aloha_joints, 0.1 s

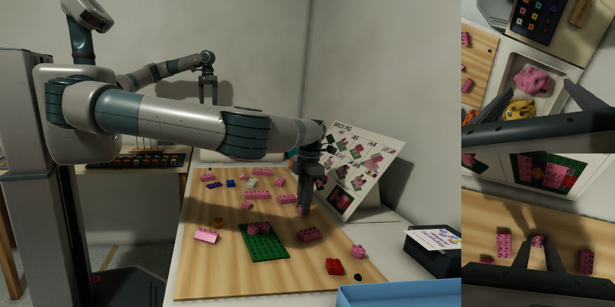R joints 83 36 -91 74 -94 84 45, 717 -279 28, -1 0 -100, -11 -99 1, 30. L joints 121 67 -104 99 -76 103 -128, 539 480 291, 0 0 -100, -35 94 0, 128. Torso joints 636. Base. Camera 279 -931 429, 26 92 -28, 96 -27 2
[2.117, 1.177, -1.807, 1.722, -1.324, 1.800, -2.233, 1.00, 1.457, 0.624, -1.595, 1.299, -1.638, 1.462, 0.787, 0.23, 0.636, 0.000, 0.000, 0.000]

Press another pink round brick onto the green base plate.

[2.118, 1.178, -1.807, 1.723, -1.323, 1.801, -2.232, 1.00, 1.480, 0.643, -1.588, 1.331, -1.626, 1.488, 0.798, 0.14, 0.636, 0.000, 0.000, 0.000]
